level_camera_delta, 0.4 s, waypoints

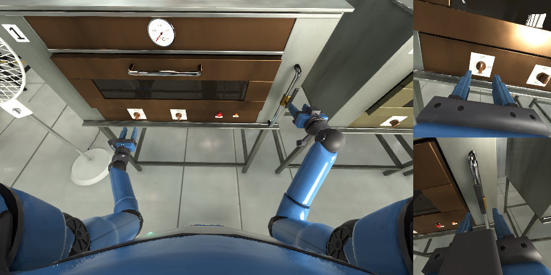R 383 501 481, 2 34 94, 100 0 -2, 47. L -417 724 529, 2 0 100, 100 0 -2, 47. Camera 1734, 0 83 55, 100 0 0

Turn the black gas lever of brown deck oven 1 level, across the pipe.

R502486571539500499500 L500500500500500500500
